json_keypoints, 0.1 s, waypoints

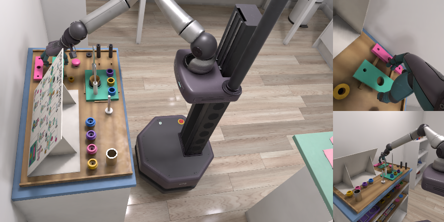R 694 -167 64, 0 -14 -99, 100 0 0, 69, tips 15 5 124, 24 89 126, 6 89 126, -10 40 66, -21 39 60. Base. Camera 546 880 1116, -25 -55 -79, -97 19 17
{"arm": {"points": [693.6, -149.4, 182.3, 649.4, -166.7, 63.4, 738.8, -166.7, 63.7], "thumb": [15.1, 4.7, 124.5], "index": [23.8, 89.1, 125.5], "middle": [5.8, 89.0, 125.6], "ring": [-10.3, 40.0, 65.7], "little": [-21.4, 39.1, 59.6]}, "base": [0.0, 0.0, 0.000]}

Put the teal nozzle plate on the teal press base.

{"arm": {"points": [693.9, -150.2, 178.3, 649.7, -166.8, 59.2, 739.1, -167.1, 59.7], "thumb": [15.2, 4.5, 124.4], "index": [23.8, 88.9, 125.6], "middle": [5.8, 89.1, 125.7], "ring": [-10.4, 40.1, 65.8], "little": [-21.1, 39.2, 59.0]}, "base": [-0.3, 0.4, 0.000]}
